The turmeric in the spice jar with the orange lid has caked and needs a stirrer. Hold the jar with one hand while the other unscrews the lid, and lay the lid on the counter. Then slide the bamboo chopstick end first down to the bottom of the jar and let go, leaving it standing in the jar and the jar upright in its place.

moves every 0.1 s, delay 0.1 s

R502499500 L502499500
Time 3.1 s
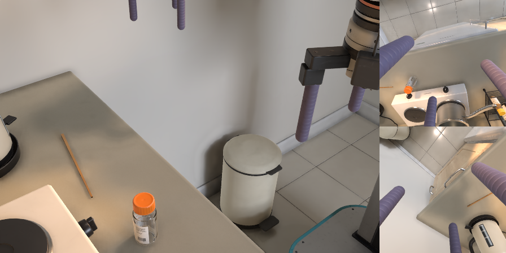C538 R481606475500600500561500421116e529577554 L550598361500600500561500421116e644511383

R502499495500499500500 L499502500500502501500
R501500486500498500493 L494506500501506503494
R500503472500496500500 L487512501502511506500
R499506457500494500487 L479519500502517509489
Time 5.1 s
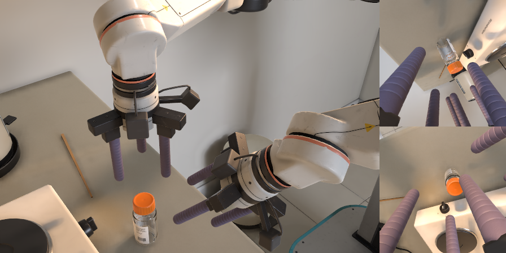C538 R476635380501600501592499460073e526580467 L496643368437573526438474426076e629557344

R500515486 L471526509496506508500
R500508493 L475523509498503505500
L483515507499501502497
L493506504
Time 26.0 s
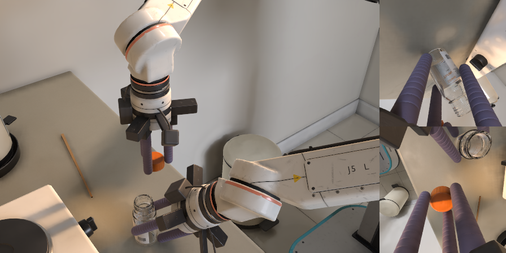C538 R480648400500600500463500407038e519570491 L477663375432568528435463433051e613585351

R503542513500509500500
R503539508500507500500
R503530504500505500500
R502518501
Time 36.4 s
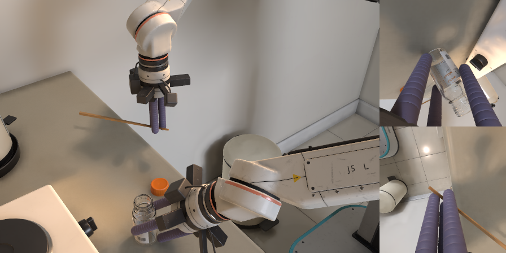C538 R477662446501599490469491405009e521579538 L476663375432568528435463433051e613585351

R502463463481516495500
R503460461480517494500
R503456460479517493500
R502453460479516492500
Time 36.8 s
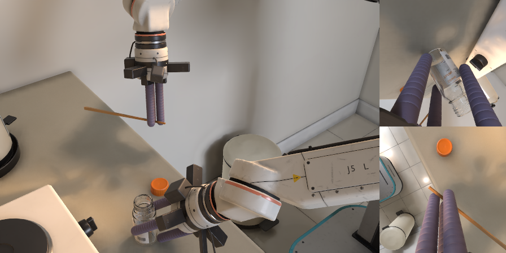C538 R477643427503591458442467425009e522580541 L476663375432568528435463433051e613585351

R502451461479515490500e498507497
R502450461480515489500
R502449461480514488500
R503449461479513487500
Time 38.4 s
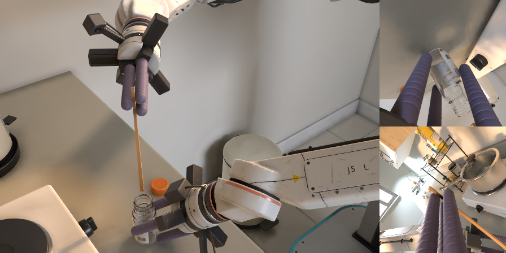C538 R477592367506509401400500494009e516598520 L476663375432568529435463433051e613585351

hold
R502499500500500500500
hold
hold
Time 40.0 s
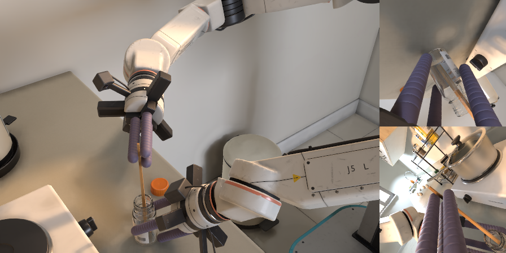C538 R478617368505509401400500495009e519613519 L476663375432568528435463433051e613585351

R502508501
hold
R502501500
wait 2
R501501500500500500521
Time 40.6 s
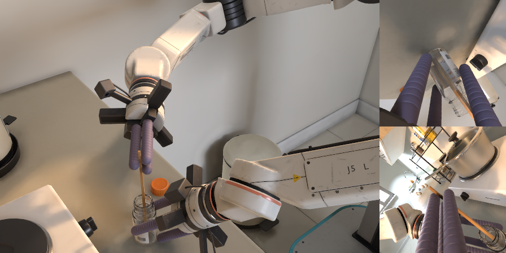C538 R478620368505508400400500495009e520616520 L476663375432568528435463433051e613585351

R501500502500500500524 L502499500500500500510
R502500505 L502499500500500500507
R502498509500500500523 L502500500500500500510
R501496517 L502498500
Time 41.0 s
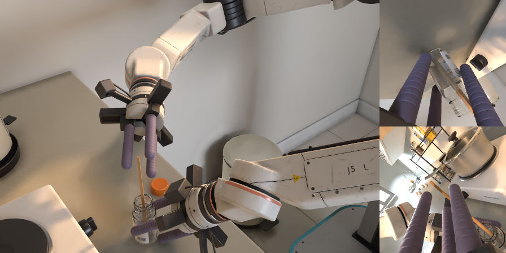C538 R478621370505508400400500495038e520617521 L476663375432568529435464433058e613585351

R500494526500500500505 L504494499500500500510
R500491536 L507490498
R500489542500499500504 L510486497500500501509
R500488544e507489533 L515480495
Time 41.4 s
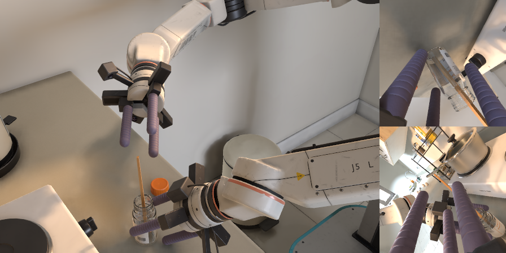C538 R477618383504509400400500496048e522615531 L478661374432568529435464433073e614583350

R500489542e508489531 L521477492500500500505
R500491532 L526472490
R501494520 L530468489
R501496508 L532468487
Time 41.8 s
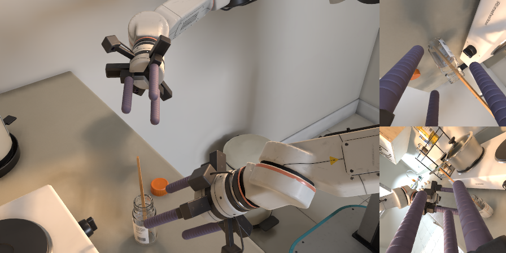C538 R476615399505509400400500495048e526611546 L487650370432567528436463433082e622573344

L531470488
L523477491
R501499500 L514485495500501499503
L507493498
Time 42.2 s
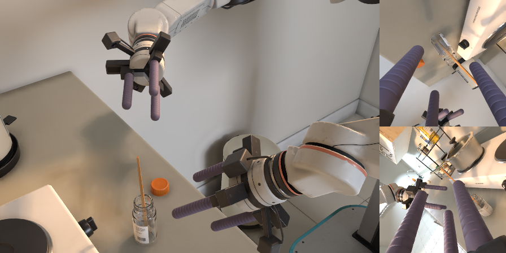C538 R476614400505508400400500495048e526610547 L499638365432568528436463433082e635562338

L503498501500500500500
hold
hold
hold
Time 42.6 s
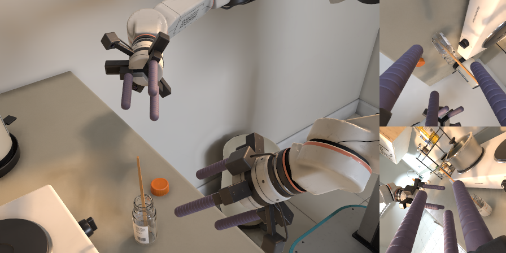C538 R476614400505508400400500495048e526610547 L499638366432568528436463433085e636561338

hold
hold
hold
L502499500
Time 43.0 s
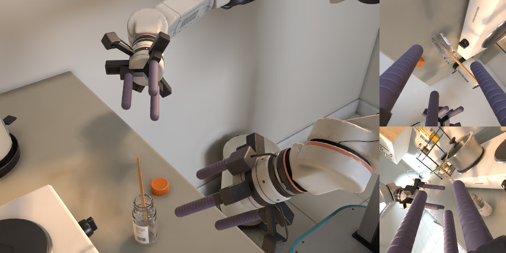C538 R476614400505508400400500495048e526610547 L499638366432568528436463433085e636561338

hold
hold
hold
hold
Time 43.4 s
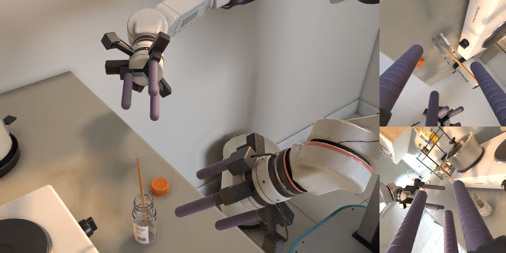C538 R476614400505508400400500495048e526610547 L499638366432568528436463433085e636561338

done
